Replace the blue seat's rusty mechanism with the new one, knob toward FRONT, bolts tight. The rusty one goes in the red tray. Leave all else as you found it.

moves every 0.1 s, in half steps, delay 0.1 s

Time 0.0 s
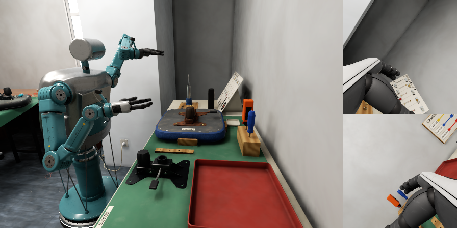C519 R465554468575492566566496425096t515488623i521606624m504606625e366615447 L482507579597514482482500402096t515512623i521394624m504394625e421486629

hold
R500494500 L498496499e490490498
R497484501e505492518 L497484501e470470493
R496468500e504480530 L495468502e458452490
R497456501e506468531 L495454502e468446493
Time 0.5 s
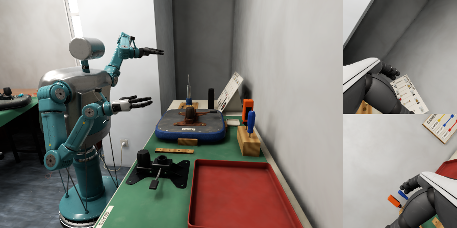C519 R464550468575491566566496425096t515488623i521606624m504606625e367613450 L482504579597514482482500402096t515512623i521394624m504394625e416481628

R499446502e510458526 L496446500e483452499
R500446500500500500500e510456522 L500446500500500500500e493458501
R500450500e505456518 L500450500e497460503
R500454500e500456515 L500456500e497460501
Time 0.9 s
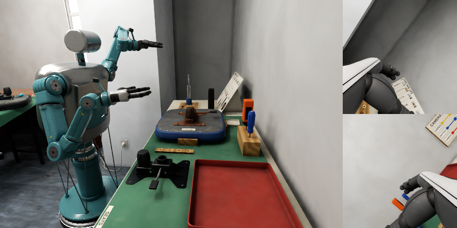C519 R464539469575491566566496425096t515488623i521606624m504606625e369604455 L481492579597514482482500402096t515512623i521394624m504394625e413471628

R500458500e497456516 L500458500e497460501
R501458498e498456514 L500456500e497460501
R501458498e498458514 L500458500e500460500
R500458500e498456514 L503460499e500460500
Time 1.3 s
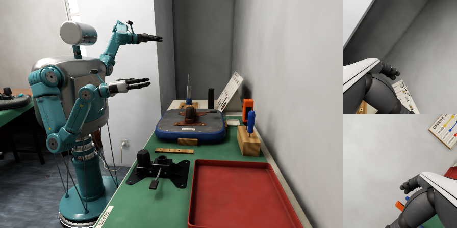C519 R464529468575491566566496425096t515488623i521606624m504606625e368594458 L481483579597514482482500402096t515512623i521394624m504394625e413462628

R502460501e497458516 L503460499e500462500
R502460501e498458514 L503460499e500462500
R503466499e495460517 L503466499e503462499
R501476498e489462519 L503474499e505464498
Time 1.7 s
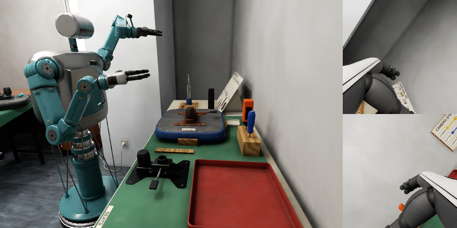C519 R464521468575491566566496425096t515488623i521606624m504606625e368585461 L482474579597514482482500402096t515512623i521394624m504394625e413454628

R503490499e492478518 L503488499e505478498
L503498499
hold
hold
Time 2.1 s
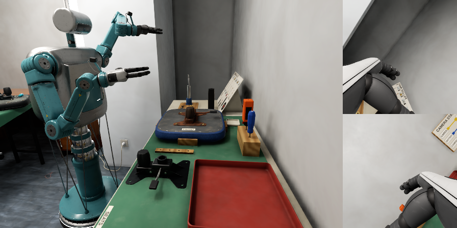C519 R465520468575491566566496425096t515488623i521606624m504606625e367583464 L482474579597514482482500402096t515512623i521394624m504394625e414451627

hold
hold
B504498496
B513495486
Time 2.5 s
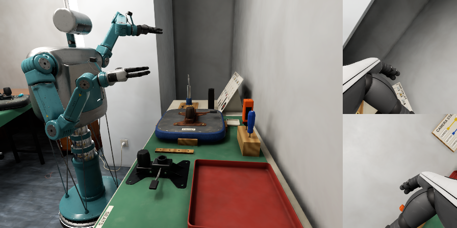C519 R464520468575491566565496425096t515488623i521606624m504606625e367583463 L482473578597514482481500402096t515512623i521394624m504394625e414451627

B526490473
B537484461
B546479452
B552476445
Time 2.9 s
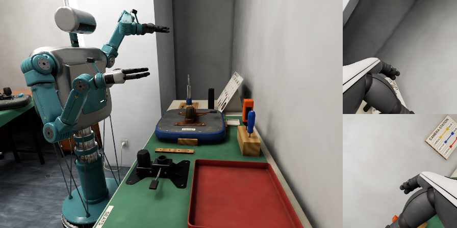C519 R468520445582491557557496418096t515488623i521606624m504606625e370583451 L498473552595514471471500404096t515512623i521394624m504394625e435451608

B556475441
B556475439
B555475441
B550477446
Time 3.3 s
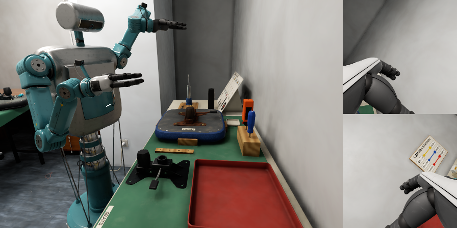C519 R467520406591492541541496409096t515488623i521606624m504606625e372583430 L516473506588514455454500411096t515512623i521394624m504394625e464451573

B544480453
B535485463
B524490474
B512495487
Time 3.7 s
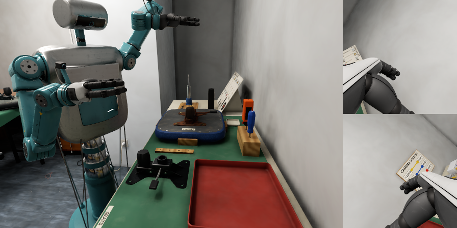C519 R463520380595491530530496405096t515488623i521606624m504606625e371583416 L524473473582514444444500417096t515512623i521394624m504394625e480451547

hold
hold
hold
hold
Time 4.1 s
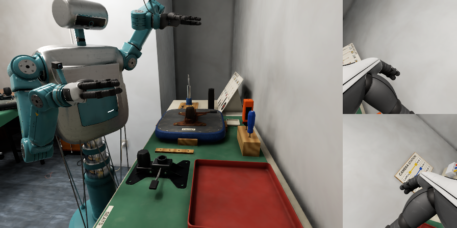C519 R462520381595491530530496405096t515488623i521606624m504606625e371583416 L523473474582514444443500418096t515512623i521394624m504394625e480451546

hold
hold
R500500500497500501500
R495508498488496508500
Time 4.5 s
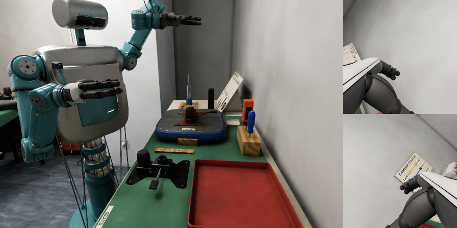C519 R462520380595492530530495405096t515488623i521606624m504606625e371583415 L523473474582514444443500418096t515512623i521394624m504394625e480451546

R491518496476490514500
R487522494472488518500
R486522496470488518500
R488520497470488518500
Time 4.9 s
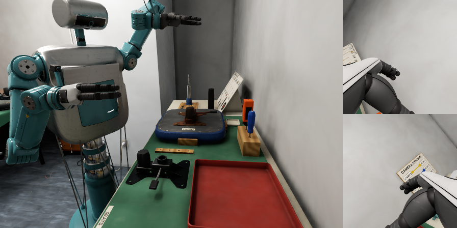C519 R460525380593509537538482409096t515488623i521606624m504606625e360579405 L523473474582514444443500418096t515512623i521394624m504394625e480451546

R488522497470486519500
R488522497470486519500
R488522497470488518500
R490522498470488518500
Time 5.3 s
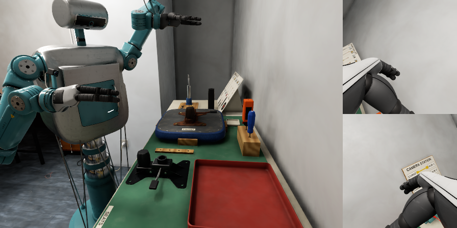C519 R457530379586530541549468419096t515488623i521606624m504606625e350571396 L523473474582514444443500418096t515512623i521394624m504394625e480451546

R490520498470488518500
R488520497470488518500
R488522497470488519500
R490522498470488519500
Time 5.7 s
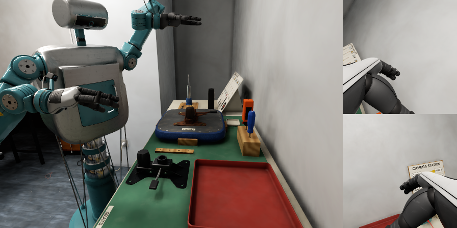C519 R455536379578549539561459432096t515488623i521606624m504606625e343563389 L523473474582514444443500418096t515512623i521394624m504394625e480451546

R489522500470488518500
R489520500470488518500
R489522500472488518500
R490522498471488520500
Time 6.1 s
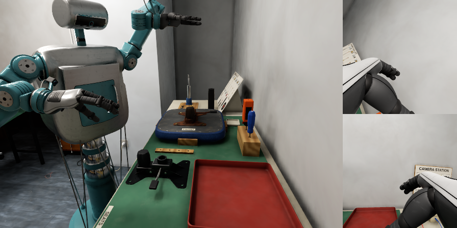C519 R452541378567567533571454447096t515488623i521606624m504606625e340556384 L523473474582514444443500418096t515512623i521394624m504394625e480451546

R491522500470488519500
R491522500470488518500
R491524500470486518500
R489522500470486518500
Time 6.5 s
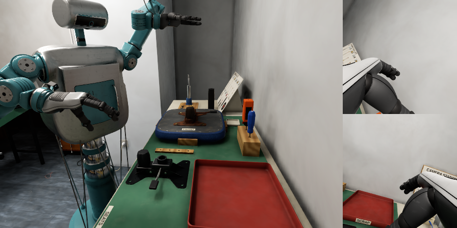C519 R450546378554581522582455464096t515488623i521606624m504606625e339551380 L523473474582514444443500418096t515512623i521394624m504394625e480451546

R489524500470488519500
R491524500470488519500
R490524502470488518500
R490524502470488518500
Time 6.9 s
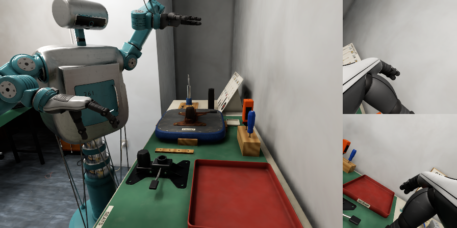C519 R447552377541591507590460482096t515488623i521606624m504606625e339547378 L523473474582514444443500418096t515512623i521394624m504394625e480451546

R490522502473490517500
R494514499484494512500
R498504499
hold
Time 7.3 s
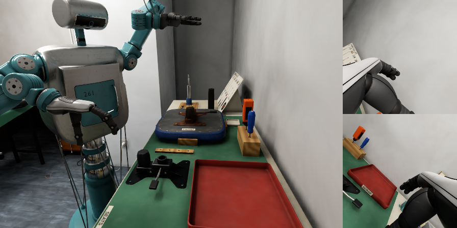C519 R446555377533594497594466491096t515488623i521606624m504606625e340545377 L523473474582514444443500418096t515512623i521394624m504394625e480451546

hold
L500502500
L502506501498500504500
L505516502497502512500
L511526505496504520500e504506517
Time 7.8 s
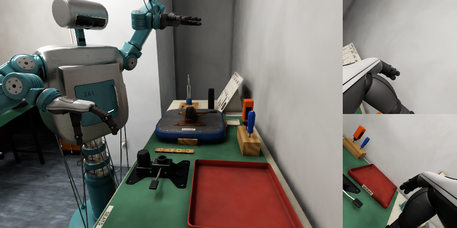C519 R446555377533594497594466491096t515488623i521606624m504606625e340545377 L524474474581515444443498418096t515512623i521394624m504394625e481452547

L513538506492504527500e503508523
L511548505487506536500e507512529
L507556503482508545500e510518537
L502562501477510551500e512522542
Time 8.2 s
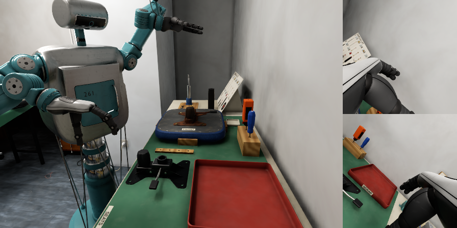C519 R446555377533594497594466491096t515488623i521606624m504606625e340545377 L526483474574528439443479421096t515512623i521394624m504394625e482454553

L493566497470512559500e512528547
L481564487461514564500e514534552
L468554479452514569500e513538554
L457540473444514573500e514546557
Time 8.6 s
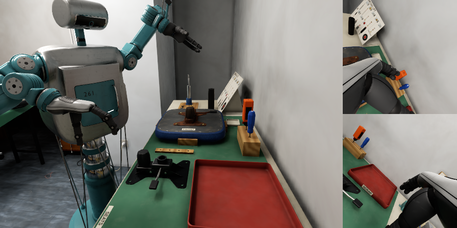C519 R446555377533594497594466491096t515488623i521606624m504606625e340545377 L522497472553539424454438436096t515512623i521394624m504394625e485461563

L451514463434514576500e514552558
L450486460424512578500e514560557
L456454461416508581500e514566557
L472422470406502583500e514572552
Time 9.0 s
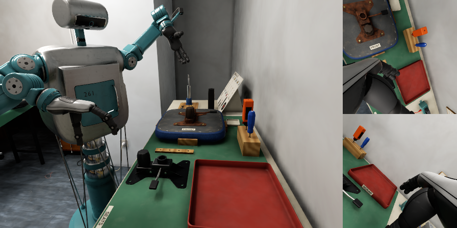C519 R446555377533594497594466491096t515488623i521606624m504606625e340545377 L510496462528511404504401490096t515512623i521394624m504394625e488473574

L496396485401496585500e513580550
L525378509397490586500e513588545
L561374536396484587500e512590538
L596386564398476588500e510594533
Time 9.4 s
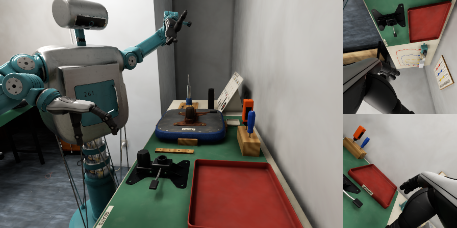C519 R446555377533594497594466491096t515488623i521606624m504606625e340545377 L513473462539468414552431550096t515512623i521394624m504394625e490489584

L624414590401470592500e507596523
L647456608407466597500
L658506618415462598500
L654554616423462600500
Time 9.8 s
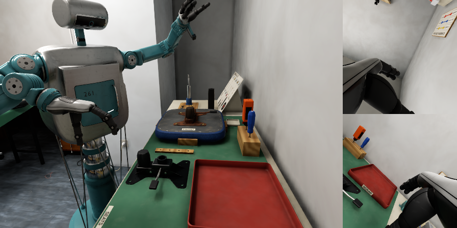C519 R446555377533594497594466491096t515488623i521606624m504606625e340545377 L546459487586467462548530582096t515512623i521394624m504394625e492509587

L639602605434464604500e502590495
L617642587445468605500e500588491
L585670564455472602500e502580481
L554684541465478600500e498576479
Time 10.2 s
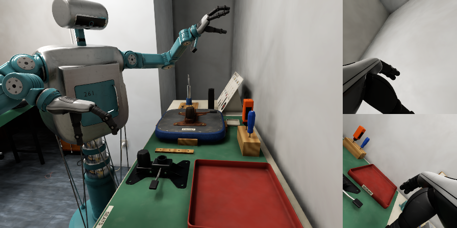C519 R446555377533594497594466491096t515488623i521606624m504606625e340545377 L570484505597520485495575566096t515512623i521394624m504394625e492527585

L521684518472484597500e500568476
L496666505482490586500e500554476
L482636501492492573500e503536477
L474606499499496563500e504524480
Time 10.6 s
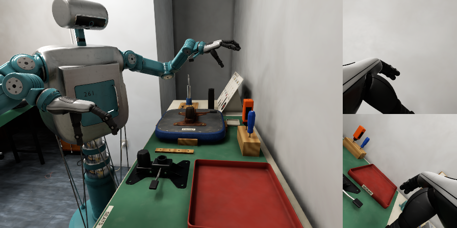C519 R446555377533594497594466491096t515488623i521606624m504606625e340545377 L571526509562577485437560549096t515512623i521394624m504394625e491539581

L466586498502500555500e505518483
L465570495503504547500e505514485
L466556494505504539500e504512486
L469542495504504530500e503510488
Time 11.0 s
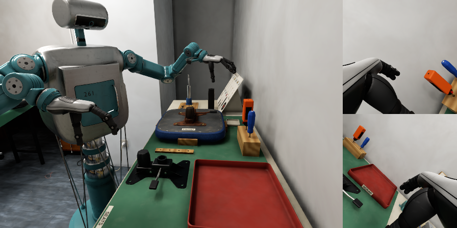C519 R446555377533594497594466491096t515488623i521606624m504606625e340545377 L564541508534593486422536550096t515512623i521394624m504394625e492543577

L476528496502504521500e503506493
L484518497501504513500e502504496
L494508499501502507500e502502496
hold
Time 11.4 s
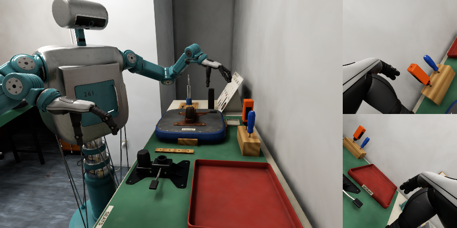C519 R446555377533594497594466491096t515488623i521606624m504606625e340545377 L559547507520597486419524553096t515512623i521394624m504394625e493544576

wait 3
Ri501500500
Ri502500500m501500500
Ri502500500m502500500
Rm502500500
hold
hold
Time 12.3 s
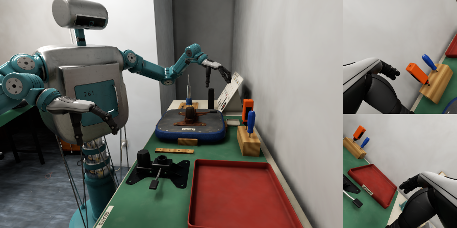C519 R446555377533594497594466491096t515488623i523606624m506606625e340545377 L559547507520597487419524553096t515512623i521394624m504394625e493544576

hold
L502500496m500501500
L514502484501494503500t500494501i500506501m500506500
L528504471502488505500t500489501i500511501m500512500
L542504459503484508500t500489501i500512501m500512500
